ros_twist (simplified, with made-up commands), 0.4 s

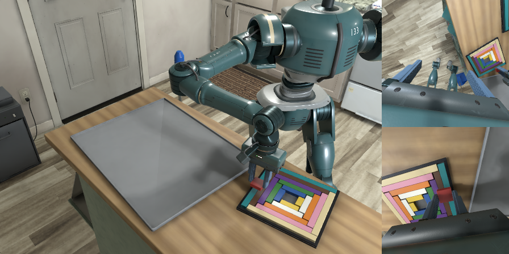R 436 -322 923, -1 0 -100, -70 -71 0, 33. L 497 79 1181, 0 0 -100, 0 -100 0, 110. Base. Camera 1073 -611 1602, -80 12 -59, 15 99 0

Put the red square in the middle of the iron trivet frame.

right_twist: {linear: {x: 0.072, y: 0.170, z: -0.027}, angular: {x: -0.01, y: 0.00, z: 0.07}}
right_gripper: {position: 0.027}
left_twist: {linear: {x: 0.000, y: 0.000, z: 0.000}, angular: {x: 0.00, y: 0.00, z: 0.00}}
left_gripper: {position: 0.110}
cmd_vel: {linear: {x: 0.000, y: 0.000}, angular: {z: 0.000}}
